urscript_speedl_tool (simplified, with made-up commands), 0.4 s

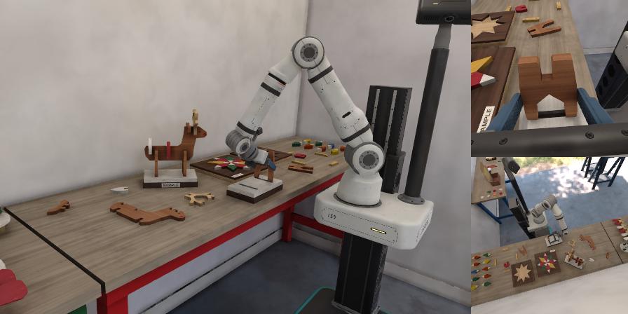R 136 389 1349, 50 55 67, 80 0 -60, 78. Base. Camera 490, 1 26 97, 100 -5 0

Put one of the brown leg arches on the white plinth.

speedl(in_tool([-0.008, 0.000, 0.011, 0.02, 0.08, -0.01]), a=5)
rq_move(97)
set_base([0.000, 0.000, 0.000])
